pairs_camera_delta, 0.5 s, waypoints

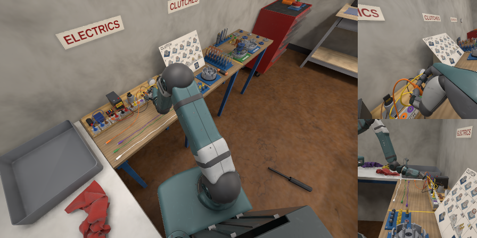R -222 -166 929, -81 -1 58, 34 -82 46, 0, tips 18 36 105, 19 56 107, 6 45 62. Base. Camera 1629, 0 -59 -81

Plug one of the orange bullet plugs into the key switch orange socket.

position x=-77 y=+10 z=+27 rotation rx=-4.8 ry=-14.9 rz=+10.4 thumb thumb_x=+2 thumb_y=+19 thumb_z=-11 index index_x=+4 index_y=-18 index_z=-11 middle middle_x=+0 middle_y=+0 middle_z=+1 | base forward=+0 left=+0 turn_left=+0.0
